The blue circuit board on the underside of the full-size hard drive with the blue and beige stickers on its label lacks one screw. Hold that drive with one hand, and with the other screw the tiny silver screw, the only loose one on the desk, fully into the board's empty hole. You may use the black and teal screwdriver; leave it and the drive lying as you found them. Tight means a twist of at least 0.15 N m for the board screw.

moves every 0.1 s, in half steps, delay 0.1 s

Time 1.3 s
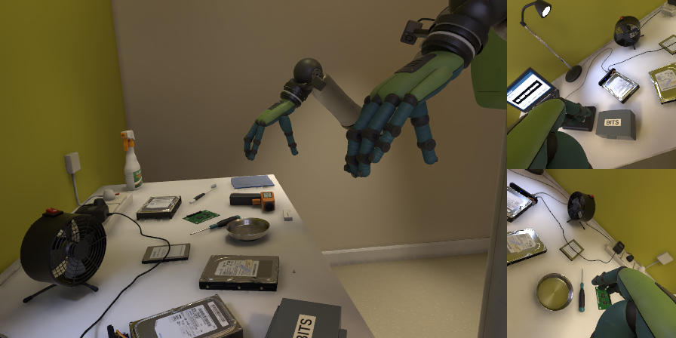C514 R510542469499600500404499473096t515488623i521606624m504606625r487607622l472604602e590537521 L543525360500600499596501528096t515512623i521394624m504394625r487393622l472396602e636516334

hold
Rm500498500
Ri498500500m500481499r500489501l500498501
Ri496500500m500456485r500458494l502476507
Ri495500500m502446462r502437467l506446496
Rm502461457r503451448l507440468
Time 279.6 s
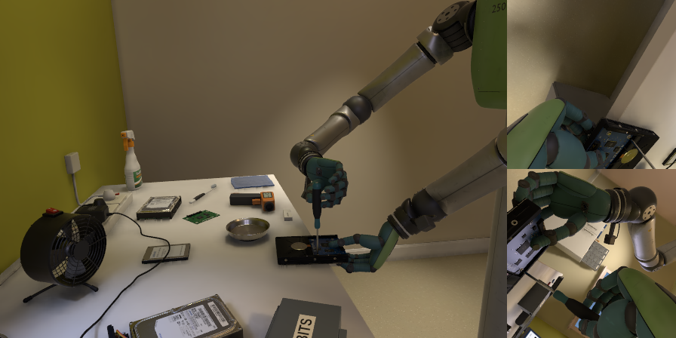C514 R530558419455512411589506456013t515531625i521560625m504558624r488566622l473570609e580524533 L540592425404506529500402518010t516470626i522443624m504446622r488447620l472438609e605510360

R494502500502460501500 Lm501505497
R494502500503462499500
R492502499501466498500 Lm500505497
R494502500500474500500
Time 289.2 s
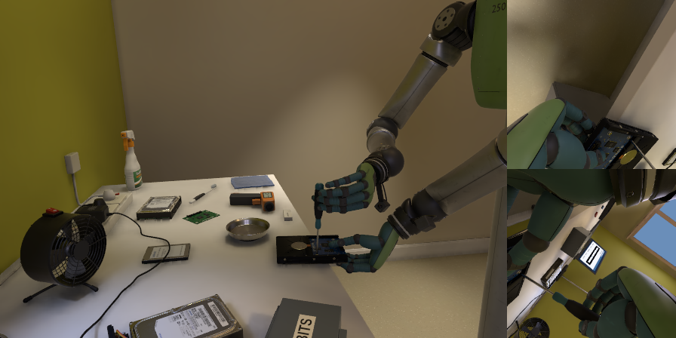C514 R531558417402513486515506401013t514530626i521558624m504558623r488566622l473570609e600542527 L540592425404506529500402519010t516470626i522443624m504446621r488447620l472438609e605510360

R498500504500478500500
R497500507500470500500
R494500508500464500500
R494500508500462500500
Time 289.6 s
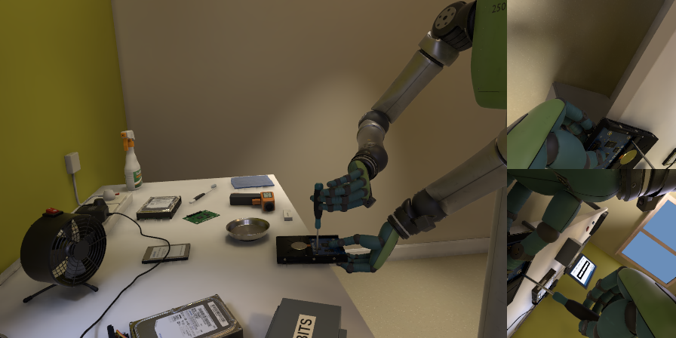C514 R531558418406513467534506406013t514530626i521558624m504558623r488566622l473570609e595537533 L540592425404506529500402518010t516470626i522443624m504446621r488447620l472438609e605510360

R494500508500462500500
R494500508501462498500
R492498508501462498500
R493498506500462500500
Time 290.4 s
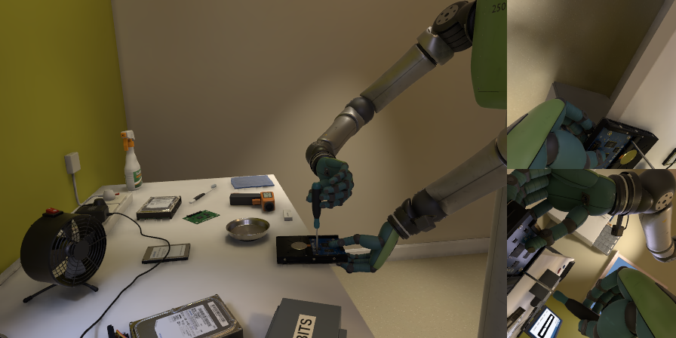C514 R531558419440513421580507440013t515531626i521559625m504558624r488566622l473570609e585526538 L540592425404506529500402519010t516470626i522443624m504446621r488447620l472438609e605510360

R494500504501462498500
R495500502500460500500
R493500501500460500500
R492500499500462500500
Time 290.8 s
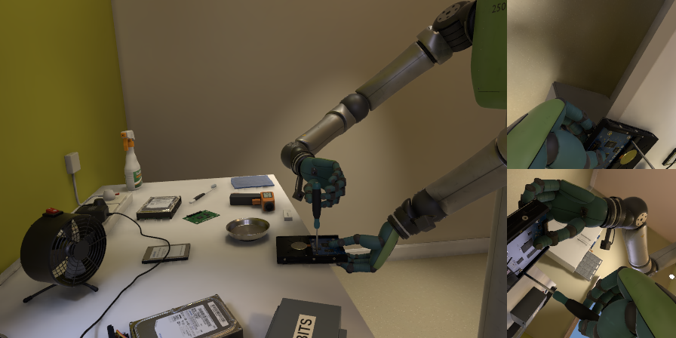C514 R530558419466513407594506467013t515531626i521559625m504558624r488566622l473570609e578522531 L540592425404506529500402519010t516470626i522443624m504446621r488447620l472438609e605510360

R492500499500464500500
R492500499500466500500
R496500500503474499500
R498500499503484499500
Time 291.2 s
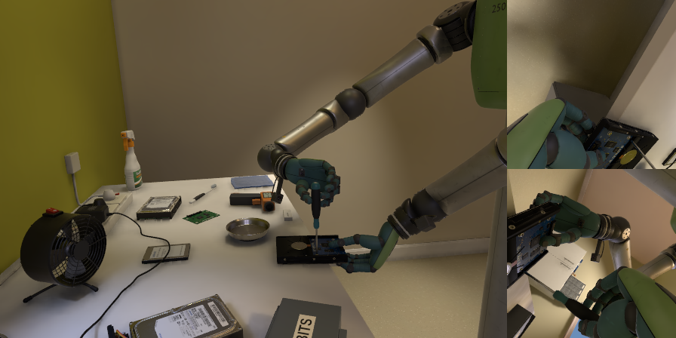C514 R530558419492512401600506492013t515531626i521559625m504558624r488566622l473570609e571518516 L540592425404506529500402518010t516470626i522443624m504446621r488447620l472438609e605510360

R498500499500492500500
hold
hold
hold
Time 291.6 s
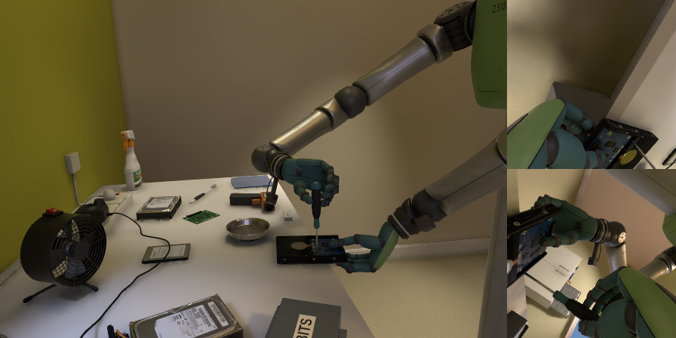C514 R530558419497513401600506498013t515531626i521559625m504558624r488566622l473570609e569516510 L540592425404506529500402518010t516470626i522443624m504446621r488447620l472438609e605510360

R502500501500508500500
R502498501500514500500
R501498503500508500500
R500500500500496500500
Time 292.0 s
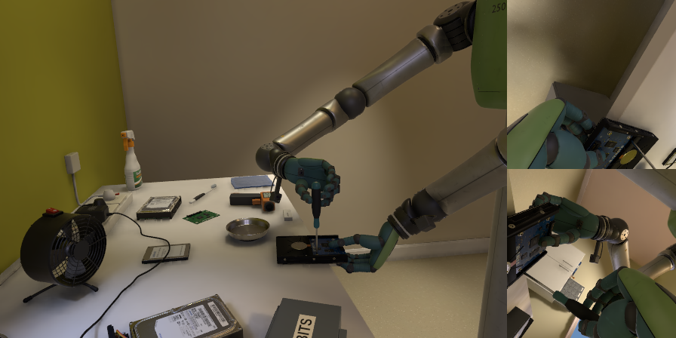C514 R530558419491513401599506492013t515531626i521559625m504558624r488566622l473570609e570517514 L540592425404506529500402519010t516470626i522443624m504446621r488447620l472438609e605510360

R500500500500492500500
R498500499500492500500
R500500500500498500500
R501500498500506500500
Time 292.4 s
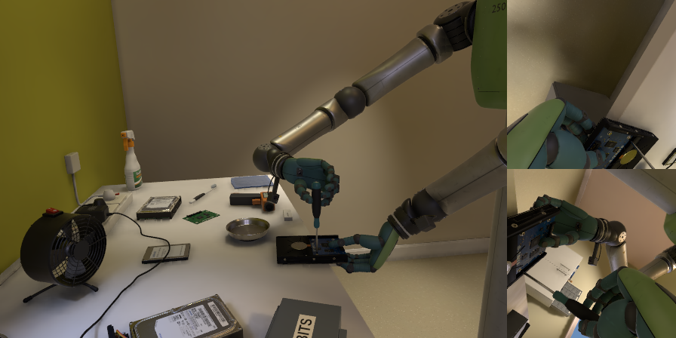C514 R530558419496513401600506497013t515531626i521559625m504558624r488566622l473570609e569517511 L540592425404506529500402518010t516470626i522443624m504446621r488447620l472438609e605510360

R502502501500508500500 Lm501504498
R500502500500508500500
hold
R500502500500502500500
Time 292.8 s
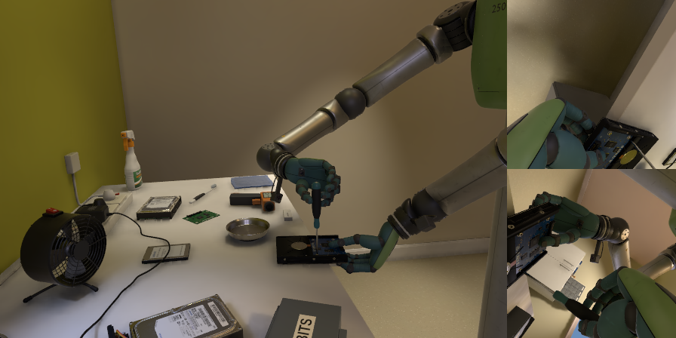C514 R530558419490513401599506491013t514531626i521559625m504558624r488566622l473570609e570518515 L540592425404506529500402518010t516470626i522443624m505446621r488447620l472438609e605510360

Lm500505498
hold
hold
R500500500500504500500
R502500501500506500500 Li499509497
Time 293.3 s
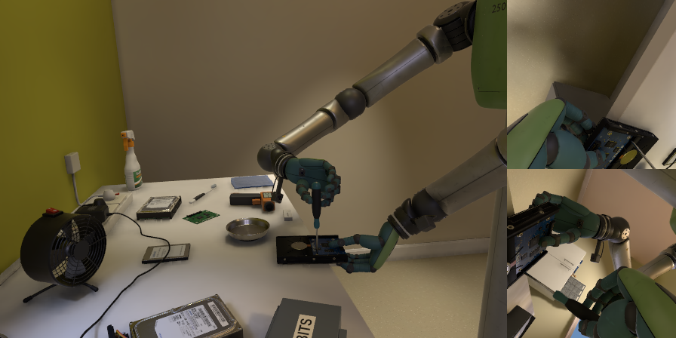C514 R530558419490513401599506490013t514531626i521559625m504558624r488566622l473570609e570518515 L540592425404506529500402518010t516470626i522443624m505446622r488447620l472438609e605510360

R500500500500502500500
R498500499500494500500 Lm500505497
R498500499500490500500
R498500499500492500500
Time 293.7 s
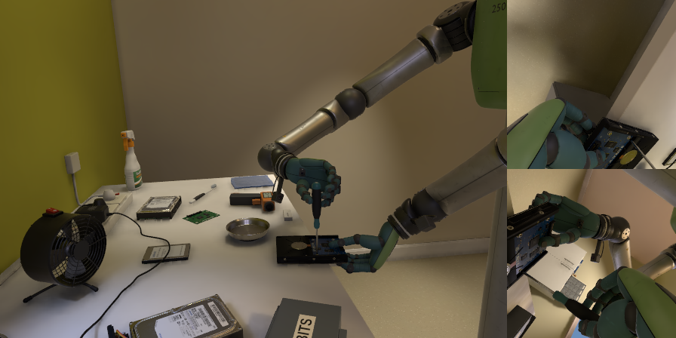C514 R530558419490513401599506491013t514531626i521559625m504558624r488566622l473570609e571518516 L540592425404506529500402518010t516470626i522443624m505446621r488447620l472438609e605510360

R496500498500492500500
R498500499500492500500
R498500499500494500500
hold
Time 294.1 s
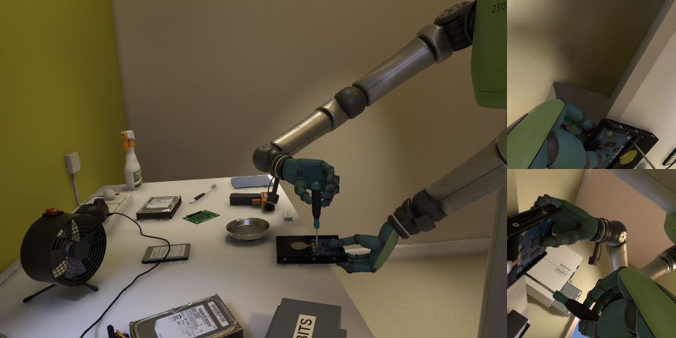C514 R530558419496513401600506497013t514531626i521559625m504558624r488566622l473570609e569517511 L540592425404506529500402518010t516470626i522443624m504446621r488447620l472438609e605510360

hold
hold
R502504501500504500500
R502506501500508500500
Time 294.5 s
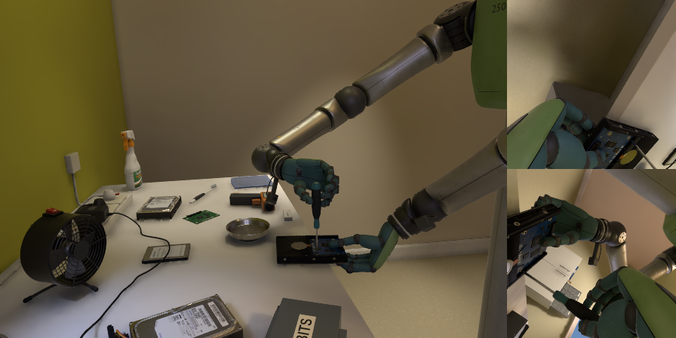C514 R530558419497513401600506497013t515531626i521559625m504558624r488566622l473570609e569516510 L540592425404506529500402518010t516470626i522443624m504446621r488447620l472438609e605510360

R501506503500512500500
R502508501500516500500
R506508500500526500500
R509508499500538500500
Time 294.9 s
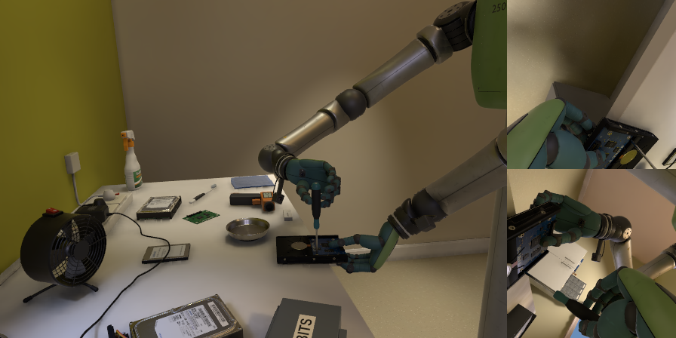C514 R530558419486512402599506487013t514531626i521559625m504558624r488566622l473570609e571518516 L540592425404506529500402518010t516470626i522443624m504446621r488447620l472438609e605510360

R510506502500544500500
R508506501501544498500
R507506499501546498500
R508506497502548501500
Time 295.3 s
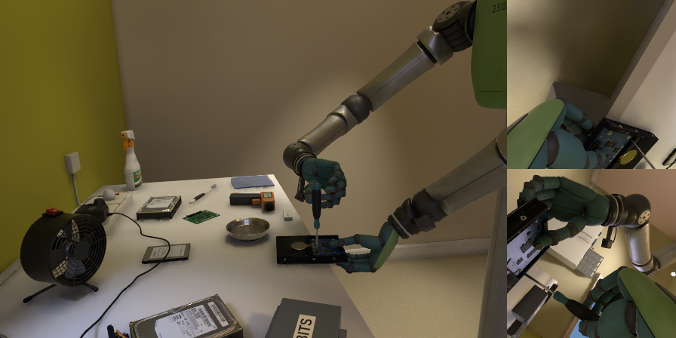C514 R530558419456513411590506456013t514530626i521559624m504558623r488566622l473570609e579524531 L540592425404506529500402518010t516470626i522443624m504446621r488447620l472438609e605510360

R508506497502546501500
R506506496500546500500
R505506493500548500500
R505506493500548500500
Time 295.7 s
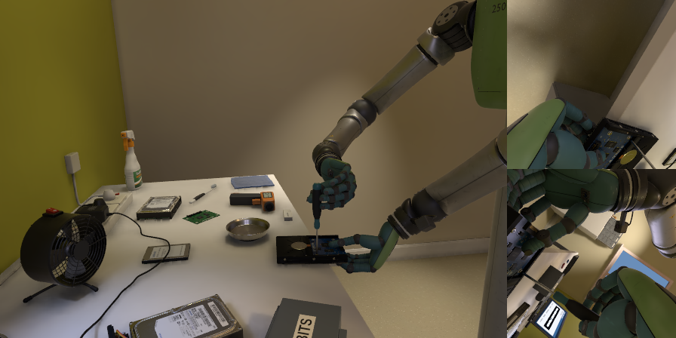C514 R531558418429513431570506429013t514530626i521558624m504558623r488566622l473570609e587528538 L540592425404506529500402518010t516470626i522443624m504446621r488447620l472438609e605510360

R508506492500546500500 Lt500478493
R508506490500546500500
R506506492500546500500
R506506492500546500500e541546459
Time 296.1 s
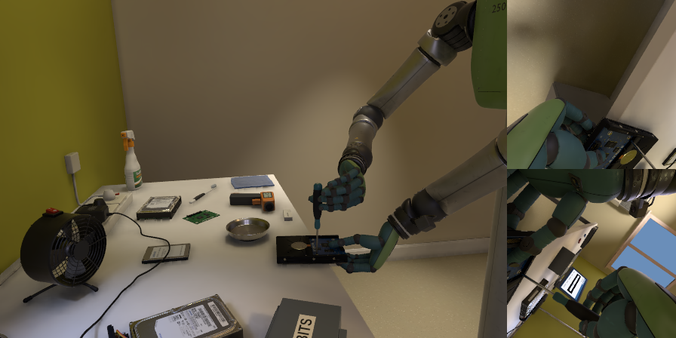C514 R531558418410513459542506409013t513530626i521558624m504558623r488566622l473570609e592533537 L540592425404506529500402518010t516470626i522443624m504446621r488447620l472438609e605510360

R505506493502546501500e545550450
R503506493502542501500e542544446
R502506494500534500500e533532453
R502504496500522500500e522520468
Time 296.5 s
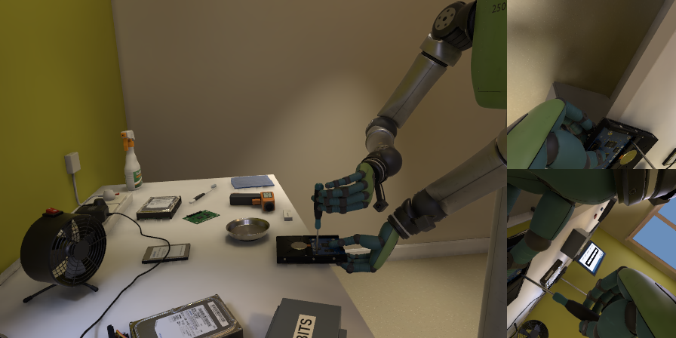C514 R531558417401513489512506401013t513530626i521558624m504558623r488566622l473570609e600542527 L540592425404506529500402519010t516470626i522443624m505446621r488447620l472438609e605510360

R500504500500512500500
R499504502501502498500
R498502504501490498500
R498500506500480500500
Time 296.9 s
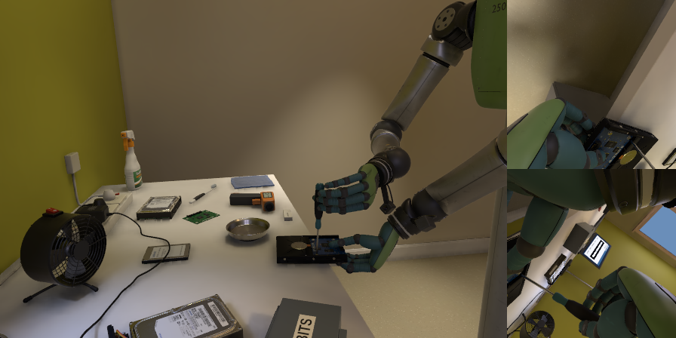C514 R531558417401513494507506400013t513530626i521558624m504558623r488566622l473570609e602544524 L540592425404506529500402518010t516470626i522443624m505446621r488447620l472438609e605510360

R498500506500480500500
R498500504500482500500
R498500504500476500500
R497500507500466500500
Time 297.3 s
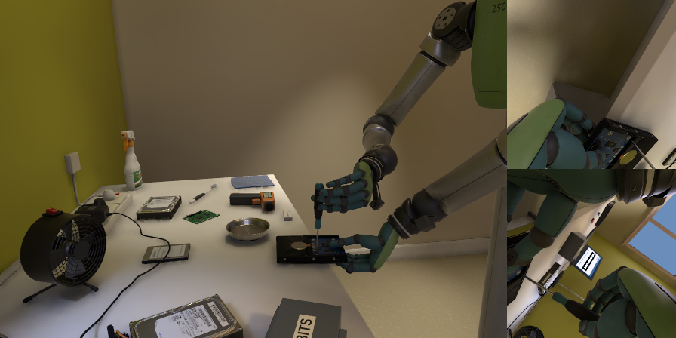C514 R532558417403513478523506403013t514530626i521558624m504558623r488566622l473570609e598540530 L540592425404506529500402518010t516470626i522443624m505446621r488447620l472438609e605510360

R494500508500460500500
R494500508501458498500
R494500508501458498500
R492500510500458500500
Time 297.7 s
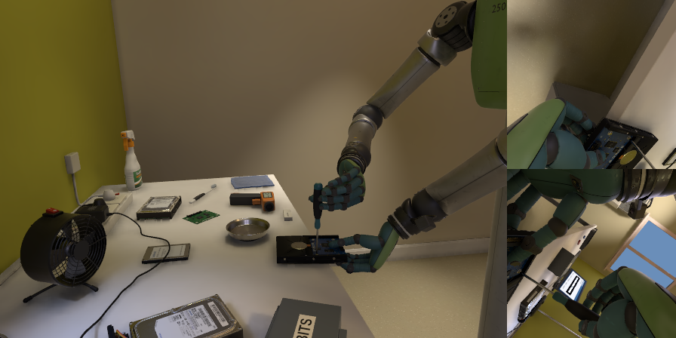C514 R531558418414513450551506414013t514531626i521559625m504558624r488566622l473570609e592532538 L540592425404506529500402519010t516470626i522443624m505446621r488447620l472438609e605510360

R492500508500456500500
R492500508501456498500
R493500506501456498500
R493500506500458500500
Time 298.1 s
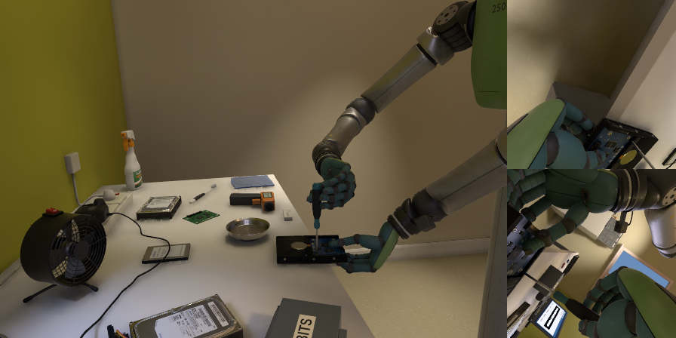C514 R531558419435513425576506435013t514531626i521559625m504558624r488566622l473570609e586526539 L540592425404506529500402519010t516470626i522443624m505446621r488447620l472438609e605510360

R494500504500458500500
R494500504500456500500
R493500501500456500500
R493500501501458498500
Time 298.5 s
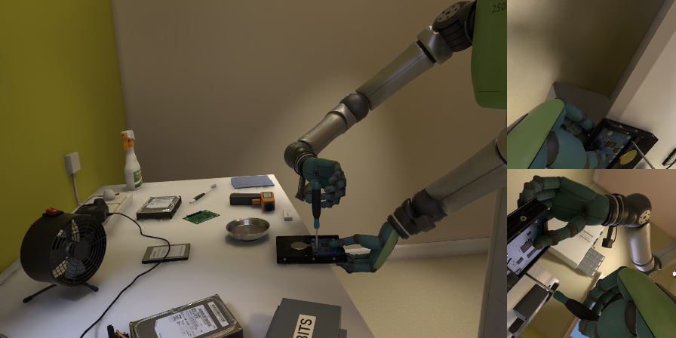C514 R530558419463513408593507463013t515531626i521559625m504558624r488566622l473570609e578522532 L540592425404506529500402519010t516470626i522443624m505446621r488447620l472438609e605510360

R491500501501458498500
R492500499500462500500
R494500498502472501500
R497500497502482501500
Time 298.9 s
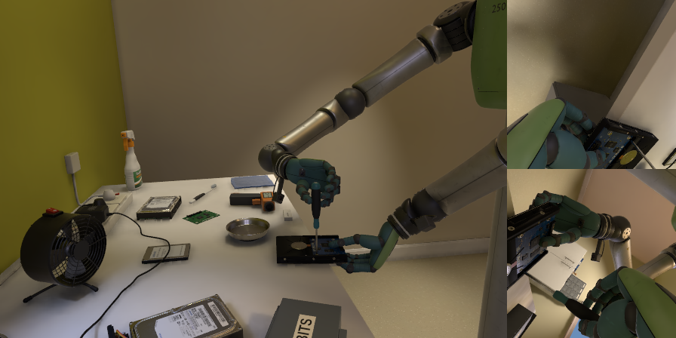C514 R530558419491512401599506492013t515531626i521559625m504558624r488566622l473570609e571518517 L540592425404506529500402518010t516470626i522443624m505446621r488447620l472438609e605510360

R499500497500490500500
hold
hold
hold
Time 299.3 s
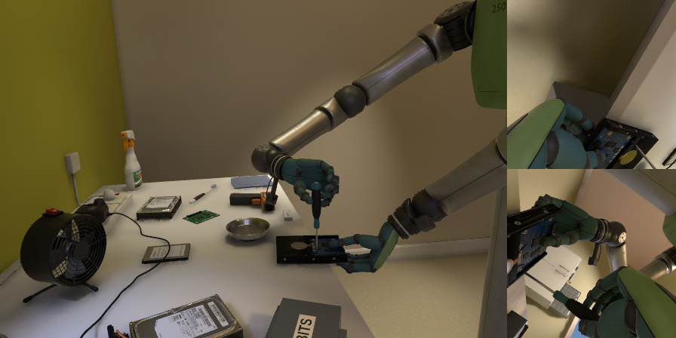C514 R530558419497513401600506498013t515531626i521559625m504558624r488566622l473570609e568516510 L540592425404506529500402519010t516470626i522443624m505446621r488447620l472438609e605510360

R502504501500504500500
R502506501500510500500
R502506501500512500500
R504506502500516500500
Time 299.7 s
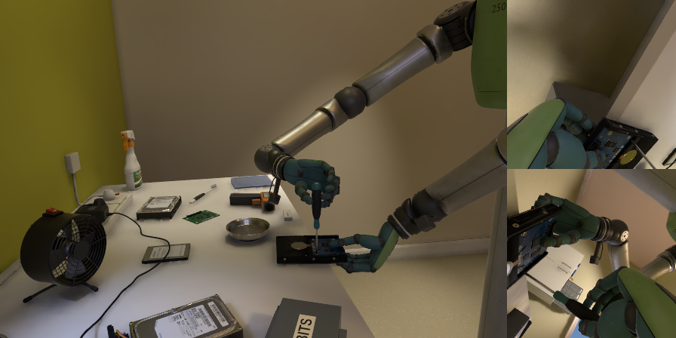C514 R530558419493512401600506493013t514531626i521559625m504558624r488566622l473570609e569517512 L540592425404506529500402519010t516470626i522443624m504446621r488447620l472438609e605510360

R506508500500526500500
R508508501502536501500
R508506501503542499500
R509506499500546500500
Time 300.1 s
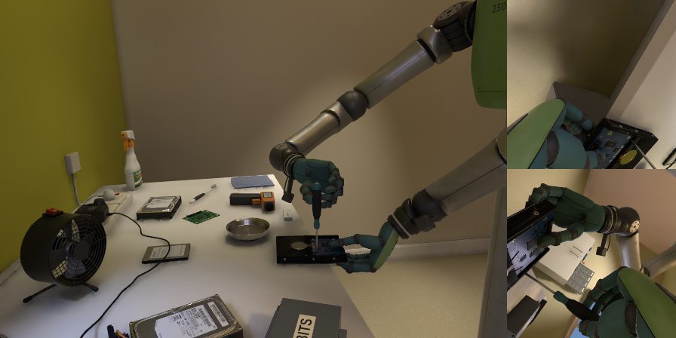C514 R530558419472513405596507472013t514531626i521559625m503558624r488566622l473570609e574520524 L540592425404506529500402519010t516470626i522443624m505446621r488447620l472438609e605510360

R508506497500546500500
R508506497500546500500
R508506497500548500500
R506506496500548500500
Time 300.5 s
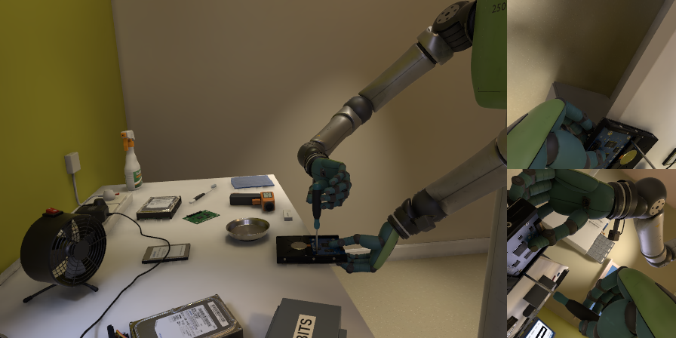C514 R531558419441513420581506442013t514530626i521558624m504558623r488566622l473570609e582525536 L540592425404506529500402519010t516470626i522443624m504446621r488447620l472438609e605510360

R505506493500546500500 Lm500505498
R505506493500546500500
R508506492500548500500
R508506492500548500500
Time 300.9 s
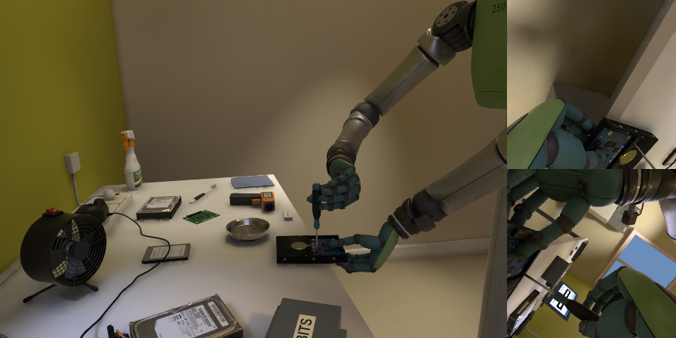C514 R531558418418513444557506418013t514530626i521558624m504558623r488566622l473570609e589530539 L540592425404506529500402519010t516470626i522443624m504446622r488447620l472438609e605510360

R508506490500546500500
R506506492502546501500
R503506493502546501500
R503504493500542500500
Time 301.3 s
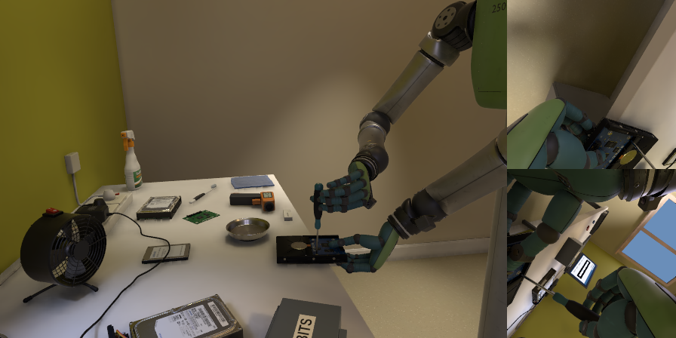C514 R531558417404513475526506404013t513530626i521558624m504558623r488566622l473570609e596538533 L540592425404506529500402519010t516470626i522443624m504446622r488447620l472438609e605510360

R502504494500532500500
R500504496500522500500
hold
R502504501
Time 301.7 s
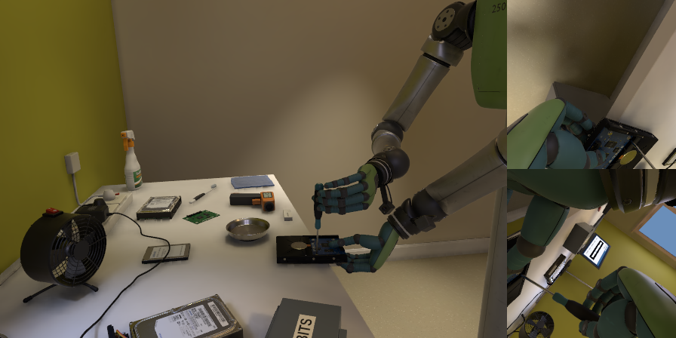C514 R531558417401513495506506400013t513530626i521558624m504558623r488566622l473570609e603544523 L540592425404506529500402519010t516470626i522443624m504446622r488447620l472438609e605510360

R500502504500490500500
R500500506501480498500
R498500506501480498500
R498500504500482500500
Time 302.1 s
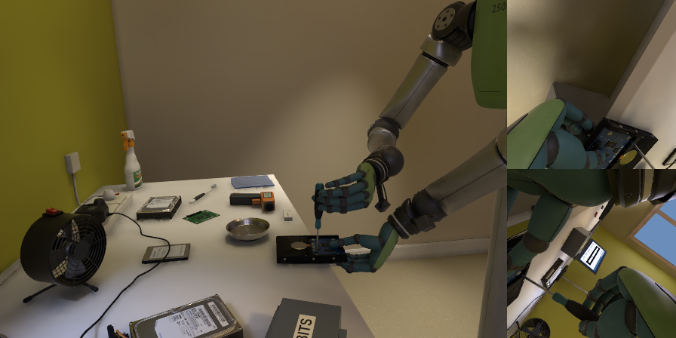C514 R531558417402513486515506401013t514530626i521558624m504558623r488566622l473570609e601543527 L540592425404506529500402519010t516470626i522443624m504446622r488447620l472438609e605510360

R498500506500476500500
R497500507500466500500
R494500508500460500500
R492500510500458500500
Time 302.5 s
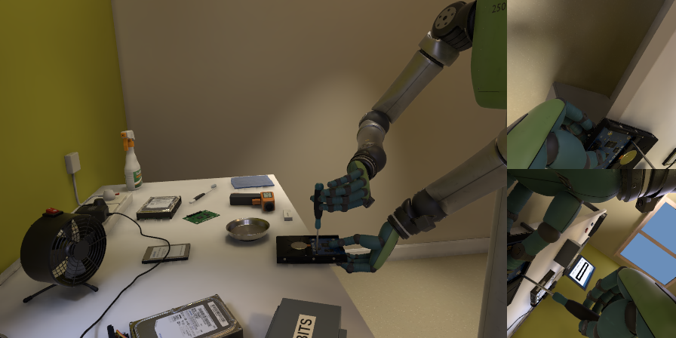C514 R532558418407513465536506407013t514530626i521558624m504558623r488566622l473570609e596537534 L540592425404506529500402519010t516470626i522443624m504446622r488447620l472438609e605510360

R492500510500458500500
R494500508500456500500
R494498508501456498500
R492498508501458498500
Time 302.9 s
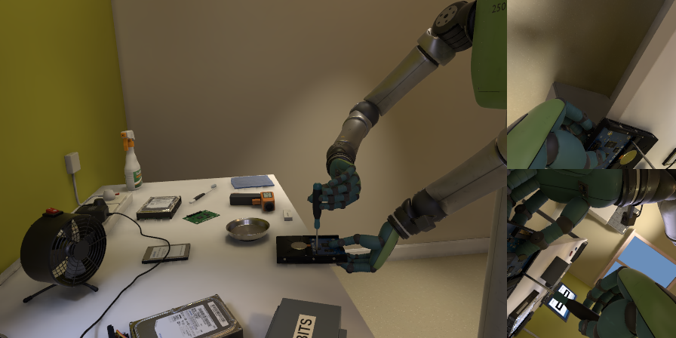C514 R531558418423512437564506423013t514531626i521559625m504558624r488566622l473570609e589529539 L540592425404506529500402519010t516470626i522443624m504446622r488447620l472438609e605510360

R493500506500458500500
R494500504500456500500
R494500504500456500500
R492500503500458500500
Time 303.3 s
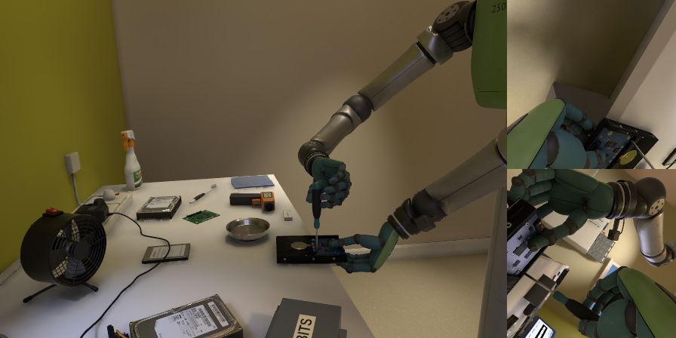C514 R530558419448513416585506448013t515531626i521559625m504558624r488566622l473570609e582524537 L540592425404506529500402519010t516470626i522443624m504446622r488447620l472438609e605510360

R492500503501456498500
R491500501501456498500
R492500499500458500500
R492500499502462501500
